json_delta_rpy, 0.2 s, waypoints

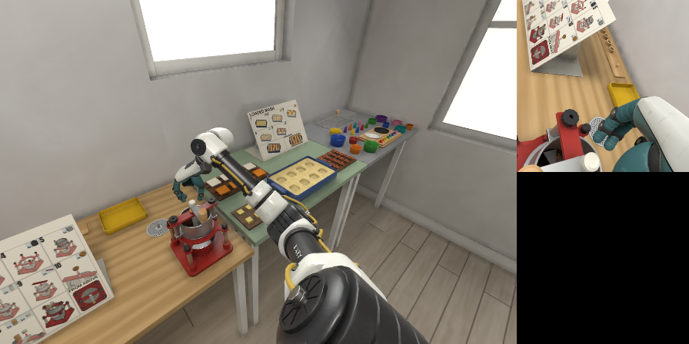R 516 -448 268, 0 1 -100, 86 51 0, 35, tips 15 22 124, 24 72 125, 6 72 125, -10 40 66, -21 39 60. Base. Camera 39 -82 746, 43 -71 -56, -86 -52 0

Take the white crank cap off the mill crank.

{"arm": {"position": {"x": 5.4, "y": 0.0, "z": -19.0}, "rotation": {"roll": -0.4, "pitch": -0.3, "yaw": -2.5}, "grip": 0.29, "thumb": {"thumb_x": 0.0, "thumb_y": 6.0, "thumb_z": 0.0}, "index": {"index_x": 0.0, "index_y": -5.0, "index_z": 0.0}, "middle": {"middle_x": 0.0, "middle_y": -5.0, "middle_z": 0.0}, "ring": {"ring_x": 0.1, "ring_y": 0.1, "ring_z": 0.5}, "little": {"little_x": 0.4, "little_y": 0.0, "little_z": 0.6}}, "base": {"forward": -0.1, "left": 0.0, "turn_left": 0.0}}
